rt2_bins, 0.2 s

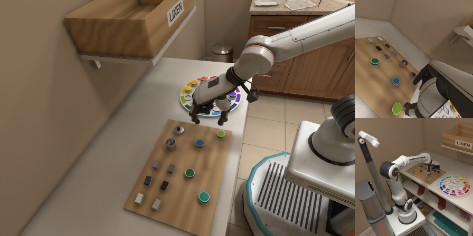R 497 210 884, 0 -1 -100, 93 37 0, 41, tips 21 23 176, 21 110 178, 9 62 106, -14 57 94, -31 55 84. Camera 282 663 1438, 43 -54 -72, -85 -52 -11

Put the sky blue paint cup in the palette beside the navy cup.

0 129 155 125 128 128 141 177 128 128 128 128 128 128 128 128 128 128 128 128 128 128 128
